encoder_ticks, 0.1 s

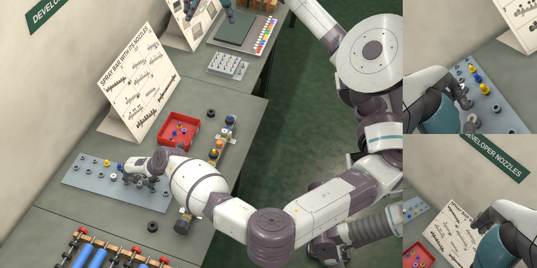R joints 147 47 -62 105 83 -108 54, 682 -195 501, 0 0 -100, 100 0 0, 119, tips 21 -14 152, 30 130 154, 6 130 155. L joints 136 46 -111 98 62 -45 53, 877 171 35, 7 -2 -100, -97 25 -7, 12, tips 24 -35 133, 26 -80 136, 9 -55 93. Torso joints 267. Base. Camera 605 1161 1398, 4 -68 -73, -99 -10 4
3722,2578,1342,3241,2989,820,2666,119,21,-14,152,30,130,154,6,130,155,3599,2567,782,3163,2751,1536,2656,12,24,-35,133,26,-80,136,9,-55,93,267,0,0,2048

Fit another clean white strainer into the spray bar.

3723,2578,1342,3241,2989,820,2667,119,21,-14,152,30,130,154,6,130,155,3591,2568,783,3164,2739,1539,2663,12,24,-35,133,26,-80,136,9,-55,93,268,0,0,2048
